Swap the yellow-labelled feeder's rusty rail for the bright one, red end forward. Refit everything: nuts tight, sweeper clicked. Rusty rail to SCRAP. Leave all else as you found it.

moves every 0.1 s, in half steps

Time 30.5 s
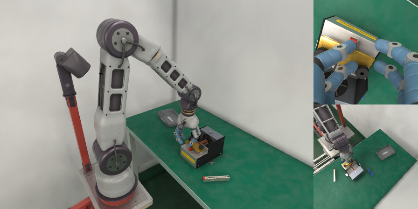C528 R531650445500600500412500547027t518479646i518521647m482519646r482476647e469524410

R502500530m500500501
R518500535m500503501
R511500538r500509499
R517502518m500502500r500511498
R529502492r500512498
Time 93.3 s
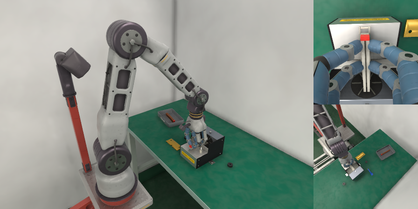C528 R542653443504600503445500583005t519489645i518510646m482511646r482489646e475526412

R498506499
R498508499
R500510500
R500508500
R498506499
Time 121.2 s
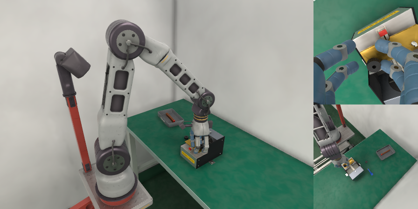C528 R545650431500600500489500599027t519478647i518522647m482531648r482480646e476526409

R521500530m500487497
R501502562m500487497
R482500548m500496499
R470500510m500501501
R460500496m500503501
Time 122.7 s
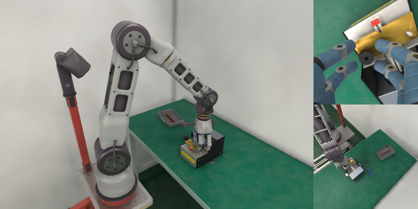C528 R547650437500600500489500599027t519478647i518522647m482519646r482479646e479527412

R470500510m500502500
R460502496
R459502498m500503501r500507499
R477502469r500511498
R499500438r500513498
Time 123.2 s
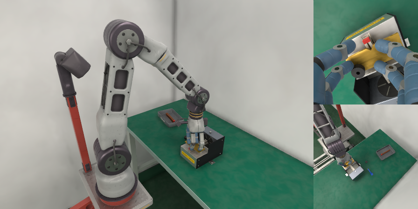C528 R540651437501600500489500599027t519478647i518522647m482521646r482475647e473525410

R518500452r500506499
R530500490r500501500
R540502504r500498500
R539500501m500489498
R521500530m500487497
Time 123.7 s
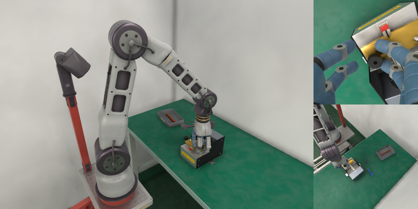C528 R547651431500600500489500599027t519478647i518522647m482529648r482480646e477526410

R499500561m500487497
R482500548m500496499
R472500506m500502501
R478502479
R488502474m500503501r500506499
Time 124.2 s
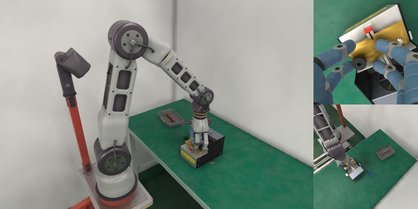C528 R544650437501600500489500599027t519478647i518522647m482520646r482474647e476526411

R498502480r500507499
Rr500503500
Rr500501500
Rr500499500
R501500498
R500498488
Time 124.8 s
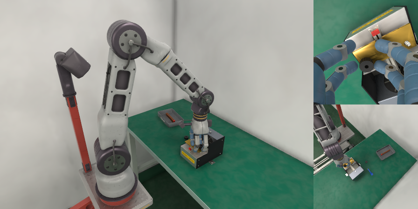C528 R544651434500600500489500599027t519478647i518522647m482521647r482479646e476526410

R502498478
R515498476
R526500488
R521500527m500490498
R499500561m500489497
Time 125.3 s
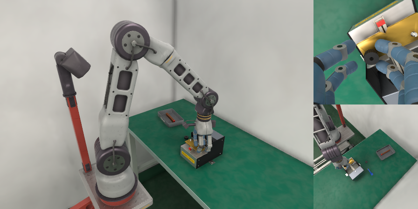C528 R547650435500600500489500599027t519478647i518522647m482522647r482479646e478526410

R482500548m500496499
R470500510m500501500
R460502496
R459502498r500509499
R477502469r500512498
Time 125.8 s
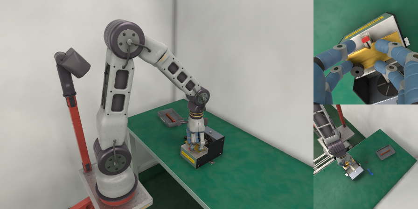C528 R539651438501600500489500599027t519478647i518522647m482521646r482473648e474525411

R499500438r500513497
R520500453r500505499
R530500490r500499500
R540500504m500493499
R539500501m500490498
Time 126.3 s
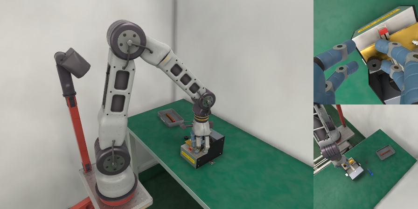C528 R545650431500600500489500599027t519478647i518522647m482530648r482480646e475526409

R521500530m500487498
R501500562m500487497
R482500548m500495499
R470500510m500501500
R460502496m500503501
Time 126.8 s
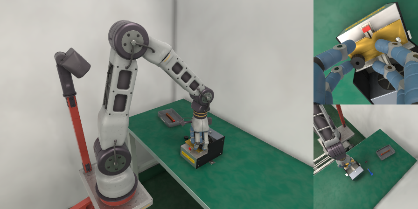C528 R544650438501600500489500599027t519478647i518522647m482519646r482470648e477526412

R459502498m500503501r500509499
R477502469r500512498
R499500438r500513498
R520500453r500505499
R529500492r500499500
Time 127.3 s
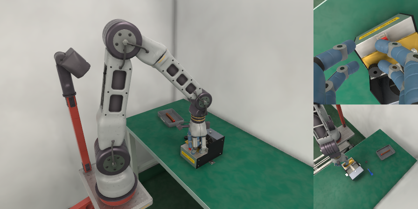C528 R541650431500600500489500599027t519478647i518522647m482529648r482481646e473525409

R540502504
R539502501m500490498
R522500528m500488497
R499500561m500487497r500499500
R482500548m500495499
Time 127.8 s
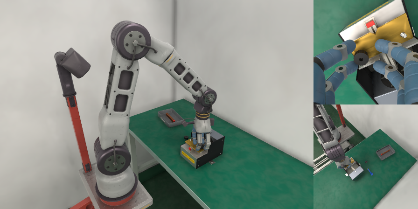C528 R546651439501600500489500599027t519478647i518522647m482518646r482476647e479527412

R470500510m500501501
R460500496m500503501r500505499
R459502498m500503501r500509499
R478502472m500502500r500512498
R498500440r500513498
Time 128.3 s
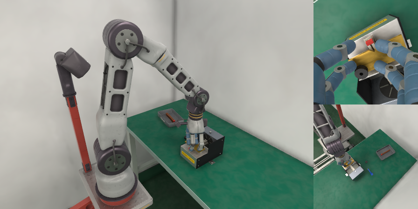C528 R539651435501600500489500599027t519478647i518522647m482521647r482479647e473525410

R518500452r500505499
R530500490r500499500
R541502502m500494499r500497500
R539500501m500490498
R521500530m500488498
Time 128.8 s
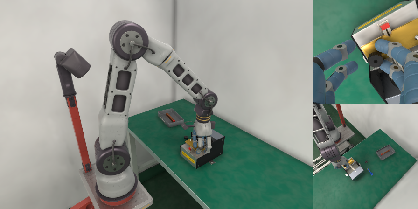C528 R547651432500600500489500599027t519478647i518522647m482527648r482479646e477526410

R501500562m500487497
R482502548m500495499
R470500510m500501500
R460500496m500503501
R459502498r500509499
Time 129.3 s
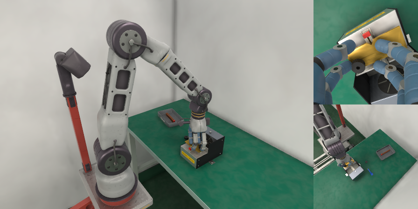C528 R541651438501600500489500599027t519478647i518522647m482520646r482469648e475526411

R479502470r500512498
R499500438r500513498
R518500452r500505499
R525500494r500499500
R524500522m500493499
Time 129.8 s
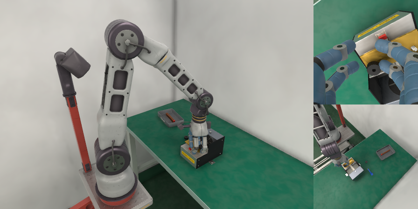C528 R542651432500600500489500599027t519478647i518522647m482528648r482481646e474525409

R512500526500494500500m500491498r500497500
R504500512500456500500m500491498
R503500495500422500500m500496499r500499500
R503500492500438500500m500501500
R500500496500474500500m500502500
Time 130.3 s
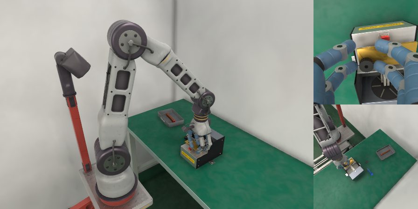C528 R544651433500600500452500588027t519478647i518522647m482520646r482479646e476526410

hold
R500500500
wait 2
R497500508500544500500
R495500511500582500500
R497500498500568500500
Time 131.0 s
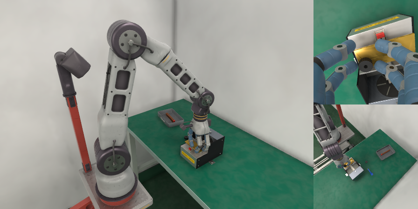C528 R543651434500600500478500597027t519478647i518522647m482522646r482479646e476526410

R503500481
R518500476
R529500488m500495500
R521500527m500490499
R501500562m500489498
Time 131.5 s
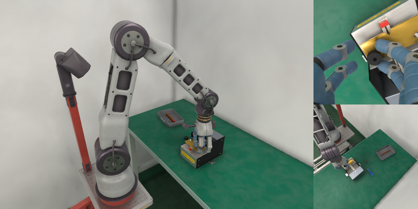C528 R547651433500600500490500599027t519478647i518522647m482524647r482479646e478526410

R482500548m500496499
R470500510500500500500m500500499
R458502495m500502500r500505499
R458502499r500509499
R476502471r500512498
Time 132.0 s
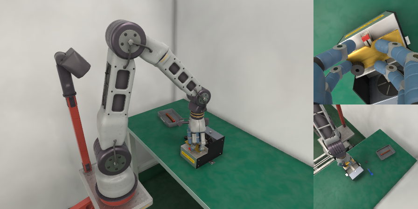C528 R540651439500600500490500599027t519478647i518522647m482521646r482470648e474525411

R499500438r500513498
R521500452r500505499
R530500490r500499500
R540500504m500495499
R539500501m500491499
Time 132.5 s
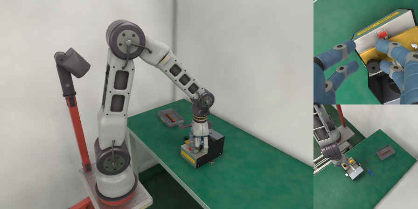C528 R544651432500600500489500599027t519478647i518522647m482530648r482480646e476526410

R524502529m500488498
R502502560m500487498
R482500548m500495499
R469500511m500501500
R459500498
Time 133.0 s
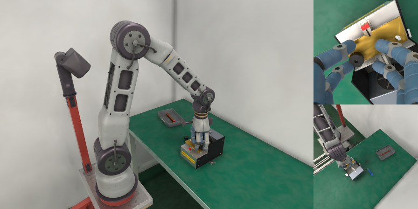C528 R545651439501600500489500599027t519478647i518522647m482519646r482471648e477526412

R458500499r500509499
R477500469r500513498
R499500438m500501500r500514497
R518500452r500506498
R530500490r500499500
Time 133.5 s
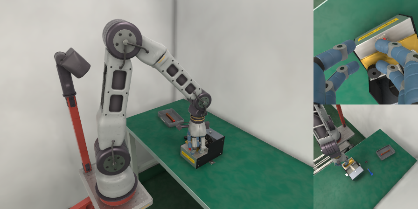C528 R540651431500600500490500599027t519478647i518522647m482526647r482482646e473525409

R540500504
R543502499m500491499r500497501
R524500511m500488498
R503500528m500488498
R481500526m500491498
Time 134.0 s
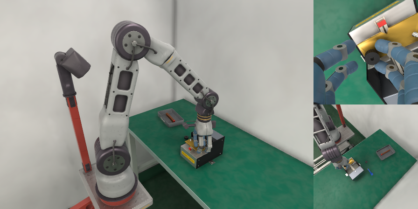C528 R547651434500600500490500599027t519478647i518522647m482520646r482479647e479526411

R473500509500492500500m500499500
R481500493500456500500m500503501
R496500488500422500500
R502500489500438500500m500503500
R500500496500474500500
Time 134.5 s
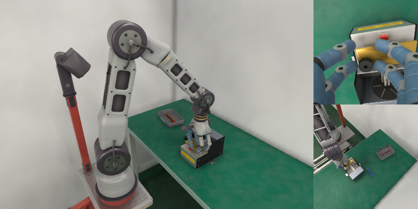C528 R544651433500600500453500588027t519478647i518522647m482521647r482479647e476526410

hold
hold
Rt500502500i500498500m500493500r500506500
hold
hold
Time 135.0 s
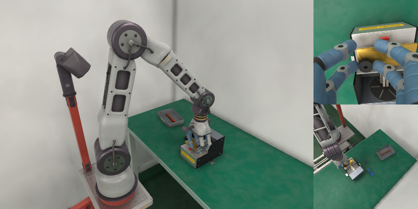C528 R544651433500600500452500588024t519480647i518520647m482518647r482482647e476526410

Rm500495500r500507499
Rm500493499r500510498
Rm500490498r500513497
R500500500m500488497r500516496
Rm500486496r500518494
Rm500485494r500519492
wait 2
R498502506500540500500
R496500514500582500500
